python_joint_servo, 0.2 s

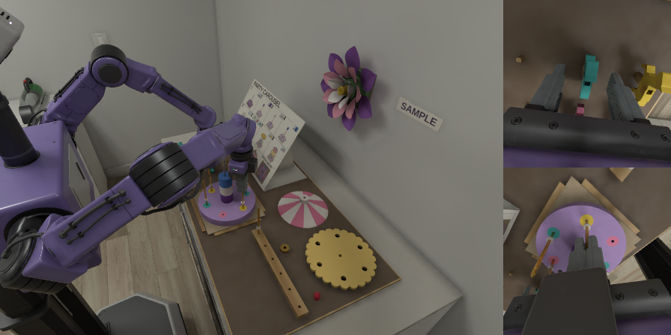R joints 126 14 48 82 -25 -83 114, 550 -79 141, 0 0 -100, -69 -73 0, 5. L joints 137 -11 -1 94 25 -50 97, 536 195 52, 0 0 -100, -100 8 0, 57. Torso joints 741. Camera 280 -686 755, 35 70 -63, 89 -45 -1
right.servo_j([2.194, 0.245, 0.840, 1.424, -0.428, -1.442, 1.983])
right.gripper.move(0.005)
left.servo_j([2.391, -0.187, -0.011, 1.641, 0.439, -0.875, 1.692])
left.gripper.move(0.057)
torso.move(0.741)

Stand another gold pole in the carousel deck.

right.servo_j([2.194, 0.245, 0.840, 1.423, -0.426, -1.444, 1.983])
right.gripper.move(0.023)
left.servo_j([2.391, -0.187, -0.011, 1.642, 0.439, -0.875, 1.692])
